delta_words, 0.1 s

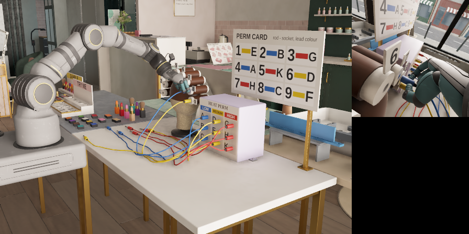R 37 282 1484, 40 88 25, 54 0 -84, 1, tips 13 29 89, 15 49 92, 6 37 53. Base. Camera 486, 0 25 97, 100 0 0

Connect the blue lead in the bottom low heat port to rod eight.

R right 6 away 5 tipaway 0 close 1t506520488i505478485m500500501
